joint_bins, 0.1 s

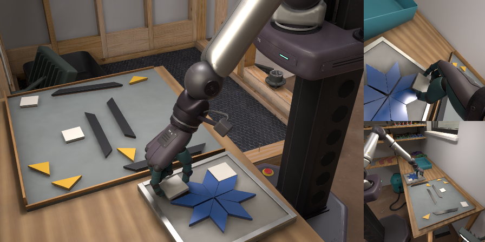R joints -51 55 -28 95 46 11 -11, 547 263 44, -14 -1 -99, 98 11 -15, 29, tips 14 16 124, 15 77 125, 7 44 67, -10 41 60, -21 41 54. Torso joints 691. Base. Camera 794 858 650, -34 -75 -57, -91 41 0

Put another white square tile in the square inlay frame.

128 128 128 129 128 127 128 38 128 128 128 128 128 128 128 128 128 128 128 128 128 128 128 128 128 128 128
